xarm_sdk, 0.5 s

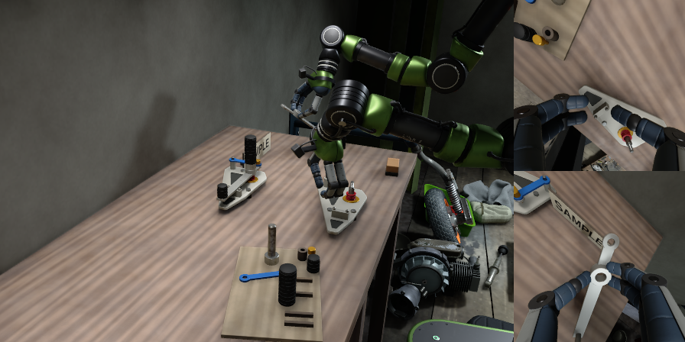R 648 -258 139, 54 3 -84, 54 -78 32, 19, tips 0 -18 144, 12 18 146, -12 18 147. L 504 201 100, 0 0 -100, 57 -82 0, 28, tips 0 23 130, 12 -22 131, -12 -22 131. Base. Camera 396 1188 596, 24 -88 -41, -97 -26 0
right.set_servo_cartesian([648.4, -258.2, 138.7, 159.3, -26.1, 44.1])
right.set_gripper_position(129)
right.move_thumb(0.0, -18.4, 143.9)
right.move_index(11.5, 17.9, 145.6)
right.move_middle(-11.5, 17.8, 146.5)
left.set_servo_cartesian([504.3, 201.2, 100.5, 179.8, 0.2, 35.1])
left.set_gripper_position(189)
left.move_thumb(0.0, 23.2, 129.6)
left.move_index(11.5, -21.7, 130.7)
left.move_middle(-11.5, -22.2, 130.8)
base.move(0.0, 0.0, 0.0)

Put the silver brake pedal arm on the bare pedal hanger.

right.set_servo_cartesian([635.4, -204.5, 162.5, 137.6, -13.7, 80.8])
right.set_gripper_position(30)
right.move_thumb(0.0, 9.3, 130.1)
right.move_index(11.5, -4.9, 135.9)
right.move_middle(-11.5, -5.5, 136.1)
left.set_servo_cartesian([549.7, 324.2, 118.5, 180.1, 0.2, 29.9])
left.move_thumb(0.0, 22.8, 129.5)
left.move_index(11.5, -21.1, 130.5)
left.move_middle(-11.5, -22.3, 130.7)
base.move(0.1, 0.0, 0.0)
